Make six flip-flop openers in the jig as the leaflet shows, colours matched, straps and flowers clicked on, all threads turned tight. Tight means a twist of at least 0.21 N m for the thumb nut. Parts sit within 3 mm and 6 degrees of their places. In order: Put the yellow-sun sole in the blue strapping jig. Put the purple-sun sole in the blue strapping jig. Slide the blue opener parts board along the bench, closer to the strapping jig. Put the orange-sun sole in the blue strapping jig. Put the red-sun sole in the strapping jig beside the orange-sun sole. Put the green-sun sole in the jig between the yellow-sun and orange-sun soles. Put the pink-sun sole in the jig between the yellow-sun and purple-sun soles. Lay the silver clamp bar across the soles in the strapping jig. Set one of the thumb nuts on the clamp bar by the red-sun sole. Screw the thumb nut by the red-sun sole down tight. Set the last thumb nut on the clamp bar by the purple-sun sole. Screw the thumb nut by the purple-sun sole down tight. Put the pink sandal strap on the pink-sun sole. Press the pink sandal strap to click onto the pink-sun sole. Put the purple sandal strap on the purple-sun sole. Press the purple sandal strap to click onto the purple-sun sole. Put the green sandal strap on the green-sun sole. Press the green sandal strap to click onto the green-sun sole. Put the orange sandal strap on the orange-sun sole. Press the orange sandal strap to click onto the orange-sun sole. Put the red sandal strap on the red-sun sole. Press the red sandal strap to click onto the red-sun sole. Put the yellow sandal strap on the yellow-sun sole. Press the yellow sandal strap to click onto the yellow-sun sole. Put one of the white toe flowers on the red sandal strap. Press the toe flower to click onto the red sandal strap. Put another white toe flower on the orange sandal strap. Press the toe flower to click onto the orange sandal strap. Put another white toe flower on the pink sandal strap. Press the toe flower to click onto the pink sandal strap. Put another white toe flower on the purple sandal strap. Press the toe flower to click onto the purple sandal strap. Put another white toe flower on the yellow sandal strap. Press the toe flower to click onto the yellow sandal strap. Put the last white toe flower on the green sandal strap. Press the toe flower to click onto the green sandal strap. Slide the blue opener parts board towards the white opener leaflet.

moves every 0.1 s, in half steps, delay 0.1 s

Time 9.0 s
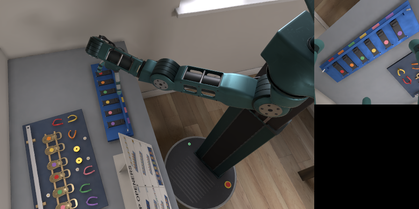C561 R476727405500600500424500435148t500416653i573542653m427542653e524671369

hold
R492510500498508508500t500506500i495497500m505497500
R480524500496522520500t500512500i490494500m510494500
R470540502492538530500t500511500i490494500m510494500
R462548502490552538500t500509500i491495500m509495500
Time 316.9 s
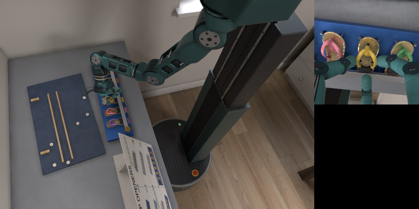C561 R464772403517598504510494599035t500472653i524514653m481511651e518706397

R502498500i496496499
R502500500i496496499
R500506502496504498500i496496498
R500510502494506496500i496496498
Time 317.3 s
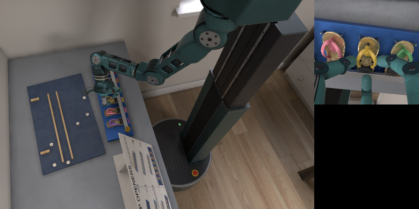C561 R465773403517598504510495599035t500472653i524514653m481511651e518706397

R500512502i496496498
R500512502500502500500t500503499i498497499
Rt500501500i500499500
Rt500499500i501500500m499500500
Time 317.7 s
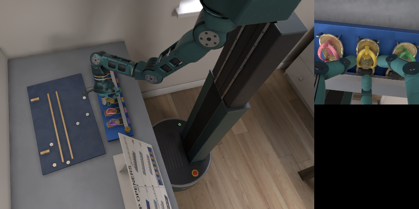C561 R465775404519598501513497599035t500472653i524514653m481511651e517705398

Rt500498500i501501500m498501500
Rt500498500i502501500m497502500
Rt500497500i502501500m497502500
Rt500497500i503502500m497502500
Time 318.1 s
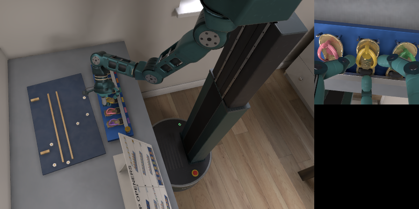C561 R465775404519598501513496599039t500470653i526515653m479512651e517705398

Rt500499500i502501500m495503501
hold
Rm496502501
Ri499500500
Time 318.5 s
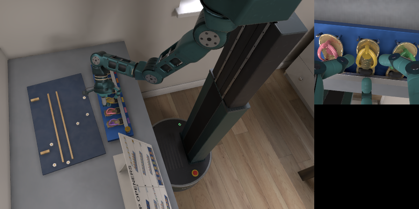C561 R465775404519598501513496599046t500468653i528516653m475515652e517705398

Rm498501501
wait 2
R500488500
R498480498t500504500i497498500m502499500
R494482496502506500500t500510500i492495500m507496500
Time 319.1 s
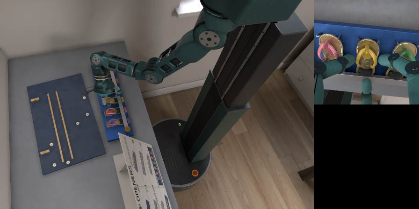C561 R465774404519598501513496599047t500468653i528516653m473516653e517705398

R488492494506510500500t500513500i489493500m511494500
R484496492508512502500t500513500i488493500m511494500
R484498492508510502500t500512499i488493499m511494499
R492500496506506500500t500506499i494497499m505497499
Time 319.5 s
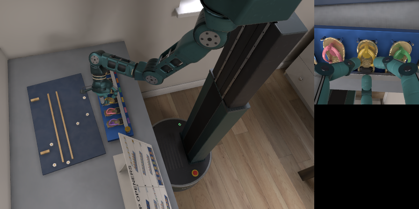C561 R462772403518598503519493598024t500481653i518510653m482511653e517705397

Rt500504500i495497500m505497500
R500500500t500502500i498499500m504498500
Rt500504500i496498500
Rt500505500i495497500m504497500
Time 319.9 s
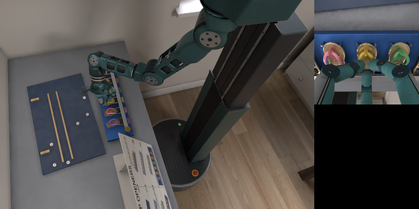C561 R461772402518598506522490597008t500488653i510506653m488507653e517705396

Rt500505500i495497500m504498500
Rt500505500i496497499m504498500
Rm505497500
R500508500t500505497i493496496m505497497
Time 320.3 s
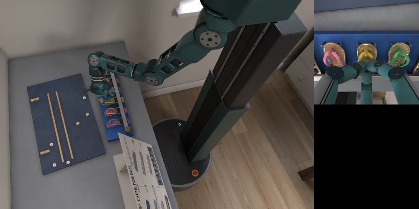C561 R461772402518598506522491597000t500492653i507504654m492505653e517705396

R500516500t500506497i492495496m506497496
R500520500
R500520500m506497497
R500524500t500514493i483490489m517490490
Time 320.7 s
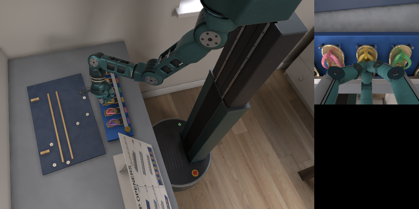C561 R461774402518598505521491597000t500493653i506503653m492504653e516705396

R500528500t500522486i473484478m527484479
R500530498t500527482i468482472m531482473
R502528498i469482473
hold
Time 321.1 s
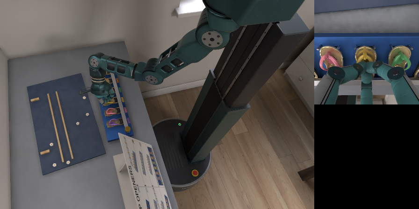C561 R461774402517598506522490597000t500494653i504503652m494504652e516704397

hold
R502494498t500524484i472484477m528484477
R500462500t500512492i485491489m516491488
R496446502t500498498i500500498m501500498
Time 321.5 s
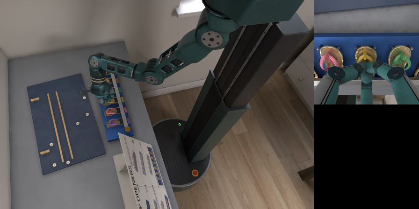C561 R461774402518598506522490597000t500494653i505503652m494503652e517705396

R500454500t500494500i506503500m495503500
R504474500
hold
Rt500498500
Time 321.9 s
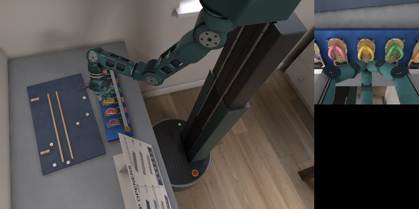C561 R461765402518598506522491597005t500489652i509505652m491505652e517705396

Rt500499500
hold
hold
Rt500496501i503502501m497502501
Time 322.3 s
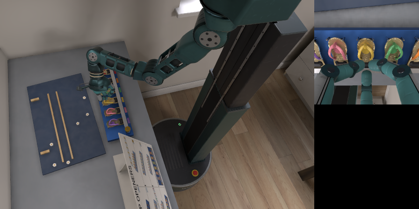C561 R461765402518598505522491597009t500487653i511506652m489506652e517705396

Rt500479506i518510506m482510506
Rt500459506i540523506m460523506
Rt500449502i553530500m447530500
Rt500451495i545526494m455526494
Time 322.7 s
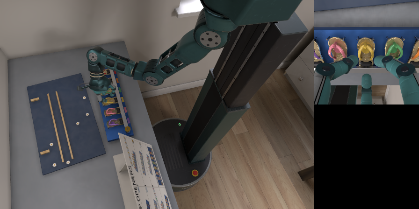C561 R461765402518598505522491597049t500466658i528516658m472516658e517705396

Rt500468493
Rt500483495
hold
hold
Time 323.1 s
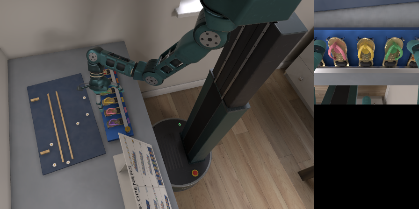C561 R461765402518598505522491597148t500417653i571541653m429541653e517705396

R494478500t500509500i497498500m503498500
R486456502t500516500i492495500m509495500
R466442508498496504500t500513500i490494500m511494500
R446440513496492508500t500507500i490495500m510494500
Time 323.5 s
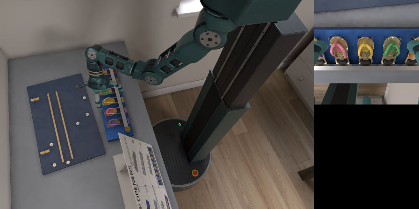C561 R460761403518598506522491597139t500424653i569540653m432539653e516705397

R430448517494490512500t500504500i491495500m510494500
R420458519494488514500i490494500m510494500
R414468519494486516500t500504500i490494500m510494500
R416476519496486516500t500506500i490494500m510494500
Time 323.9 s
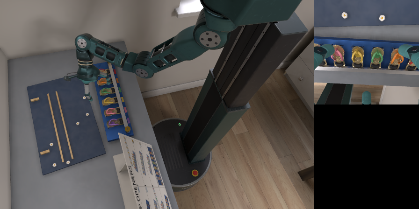C561 R446750406510599503515496599114t500433653i556532653m445532653e505697401

R430486517496488512500t500508500i490494500m510494500
R446492511496490510500t500508500i490494500m510494500
R470496506t500508500i490494498m510494496
R490498502t500508499i490494492m510494491
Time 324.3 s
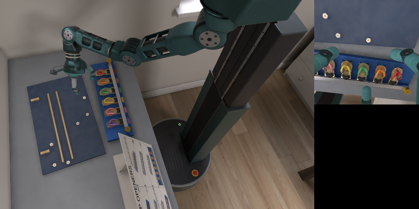C561 R430746409501600500506500600089t500441653i544525653m457525653e493685405

Rt500509499i490494488m510494487
Rt500510499i489494486m510494488
Rt500512493i490494491m510494492
Rt500511490i490495496m509495497
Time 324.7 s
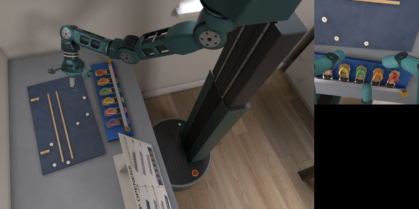C561 R429746409500600500506500600061t500452652i530517641m471517640e492684406

Rt500512486i492495499
Rt500512490m505497499
Rt500509495m503498500
Rt500507499
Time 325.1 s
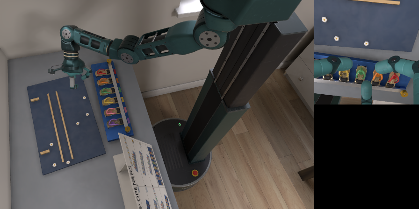C561 R429746409500600500506500600035t500469638i520512637m479512637e492684406

Rt500505500
Rt500505500
Rt500503499i498499499m502499499
Rt500504498i496497497m504497497
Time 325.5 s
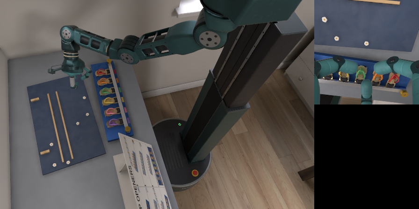C561 R429746409500600500506500600028t500476637i519511637m481511637e492684406

Rt500501500i499500500m500500499
Ri501501501m499501501
hold
hold
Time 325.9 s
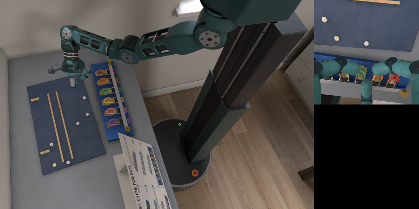C561 R429746409500600500506500600024t500479636i517510636m483510636e492684406

R500502500
R500512500e500514500
R500526500e500528500
R500540500e500540500
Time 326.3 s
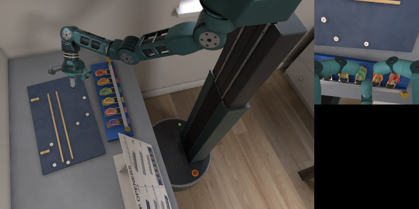C561 R429748409500600500506500600025t500479637i518511636m482510637e492684406

R498550500e500542500
R500556500e500544500
R500550500e500544500
R500544500e500544500
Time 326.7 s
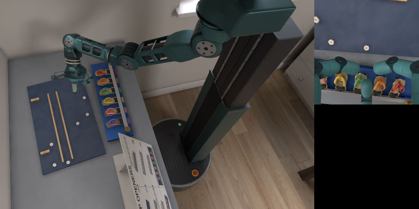C561 R429759409500600500506500600025t500479637i518511636m482510637e492693406

R500544500e500544500
R500544500e502546500
R500544500e502546500
R500542500e502546500
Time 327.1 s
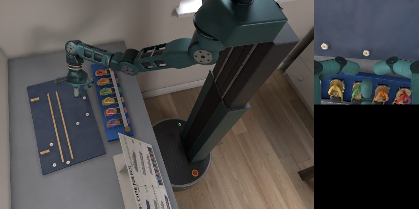C561 R429768409500600500506500600025t500479637i518511636m482510637e492702406

R500544500e502546500
R500544500e500546500
R500538500e502546500
R500526500e502542500
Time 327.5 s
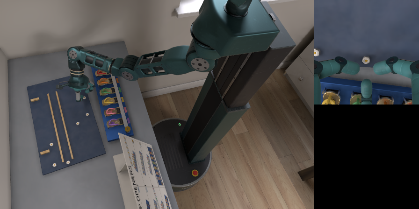C561 R429777409500600500506500600025t500479637i518511636m482510637e492712406

R500514500
hold
hold
hold
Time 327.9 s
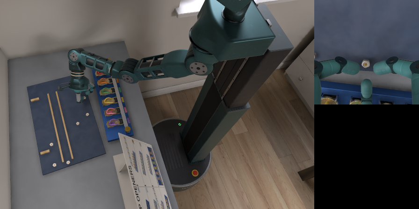C561 R429780409500600500506500600025t500479637i518511636m482510637e492717406

hold
R502520498
R504536498
R504540498
R502532500
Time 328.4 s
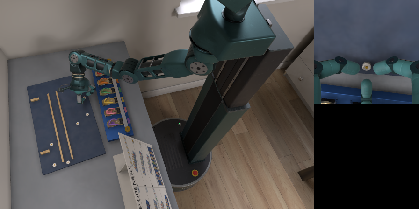C561 R429783409500600500506500600025t500479637i518511636m482510637e492717406

R500520502
hold
hold
Rt500503500i498499500m502499500
